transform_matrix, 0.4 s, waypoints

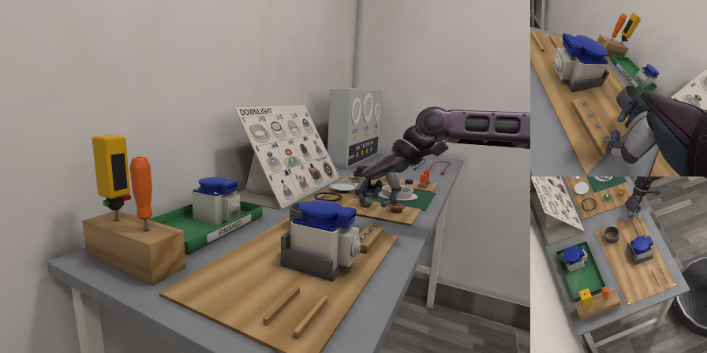R 544 -198 62, -7 13 -99, 69 72 4, 8, tips 14 24 90, 14 54 92, 5 36 63, -9 34 56, -18 32 50. Base. Camera 131 372 283, 80 -56 -23, -57 -82 0
matrix: -0.717 0.693 -0.068 0.544 0.683 0.719 0.125 -0.198 0.136 0.043 -0.990 0.062; gripper: 0.008; thumb: 0.014 0.024 0.090; index: 0.014 0.054 0.092; middle: 0.005 0.036 0.063; ring: -0.009 0.034 0.056; little: -0.018 0.032 0.050
base: 0.000 0.000 0.000

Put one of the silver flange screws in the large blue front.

matrix: -0.652 0.743 -0.153 0.557 0.724 0.669 0.166 -0.211 0.226 -0.002 -0.974 0.029; gripper: 0.009; index: 0.015 0.055 0.092; little: -0.017 0.032 0.050
